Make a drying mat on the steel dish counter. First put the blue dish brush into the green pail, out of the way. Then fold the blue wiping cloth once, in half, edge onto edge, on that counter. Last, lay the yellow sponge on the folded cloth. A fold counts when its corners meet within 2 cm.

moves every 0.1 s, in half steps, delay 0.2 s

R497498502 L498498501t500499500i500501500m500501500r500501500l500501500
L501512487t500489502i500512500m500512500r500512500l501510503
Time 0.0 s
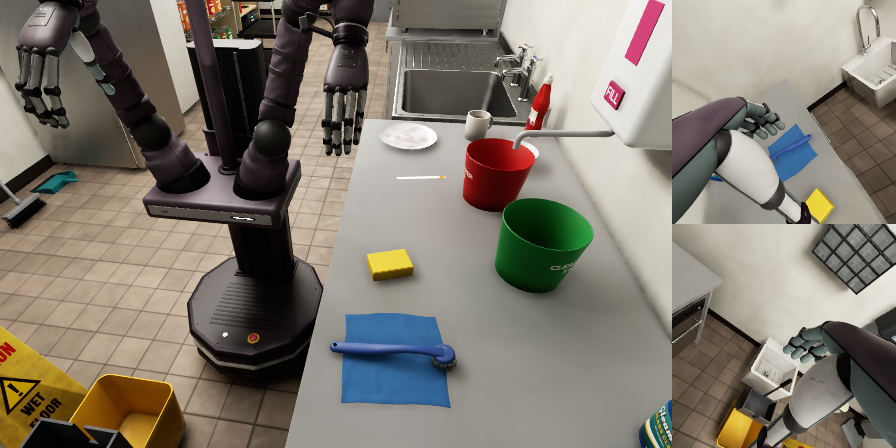C540 R393564411500600500484500401114t515476637i521609641m504609641r487610636l472611618e345548507 L501584421500600500516500599114t515524637i521391641m504391641r487390636l472389618e477551529

L504534468l501511502
L509562443t500483501i500511500m500512500r500512500l500515501
L513584420t500486500i500512500m500512500r500512500l500512500
L515598406t500488500i500512500m500512500r500512500l500512500
L516606401t500488500i500512500m500512500r500512500l500512500
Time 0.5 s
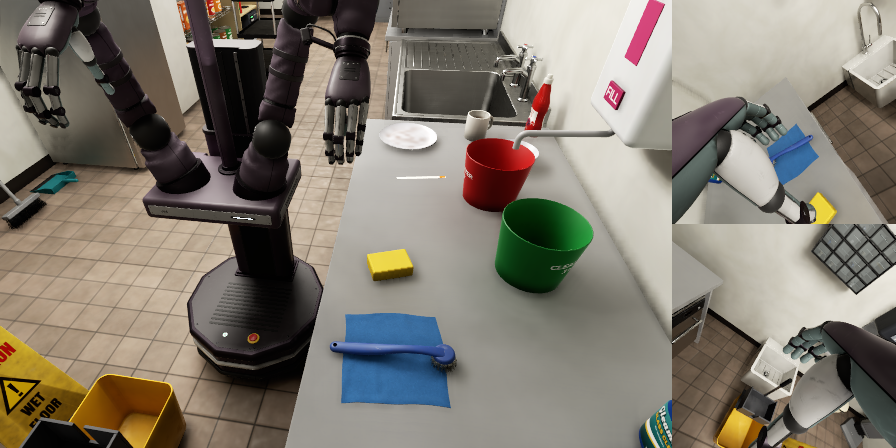C540 R392564411500600500484500401114t515476637i521609641m504609641r487610636l472611618e345548507 L502592414500600500516500599084t515506639i521406641m504406641r488406636l473407621e479551524

L516606401t500489500i500512500m500512500r500512500l500512500
L518606400t500490500i500512500m500512500r500512500l500511500
L518606400i500506500m500506500r500506500l500502500
L518606400t500495500i500503499m500501499r500504500l500501500
L516608401t500502500i500504500m500504500r500503500l500502500
